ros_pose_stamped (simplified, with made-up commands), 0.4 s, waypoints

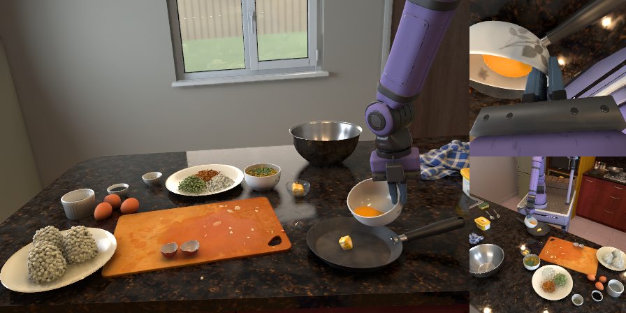R 612 -49 128, -6 -16 -99, -61 -78 16, 7. Camera -23 462 510, 92 -21 -33, -25 -97 -7
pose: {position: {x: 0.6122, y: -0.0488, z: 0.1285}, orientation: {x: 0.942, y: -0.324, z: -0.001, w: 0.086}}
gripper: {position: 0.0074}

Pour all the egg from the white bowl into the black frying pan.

pose: {position: {x: 0.6093, y: -0.0388, z: 0.1374}, orientation: {x: 0.925, y: -0.325, z: 0.073, w: 0.182}}
gripper: {position: 0.0002}
